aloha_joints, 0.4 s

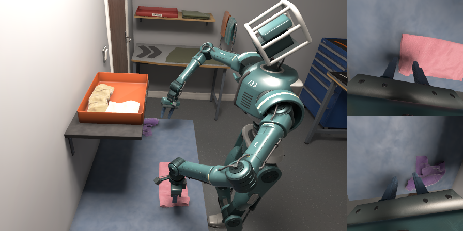R joints 91 56 -126 99 -107 41 -57, 480 -302 126, 27 9 -96, 91 31 28, 40. L joints 65 51 -99 92 -106 59 -135, 432 264 63, 0 -7 -100, -1 -100 7, 40. Torso joints 493. Base. Camera 506 1023 1028, -5 -83 -56, -100 2 6
[1.129, 0.893, -1.734, 1.611, -1.849, 1.033, -2.353, 0.37, 1.583, 0.984, -2.197, 1.728, -1.859, 0.710, -0.997, 0.37, 0.493, 0.000, 0.000, 0.000]

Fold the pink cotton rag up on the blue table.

[1.077, 0.840, -1.745, 1.521, -1.861, 0.977, -2.397, 0.37, 1.583, 0.984, -2.197, 1.729, -1.860, 0.711, -0.996, 0.37, 0.493, 0.000, 0.000, 0.000]
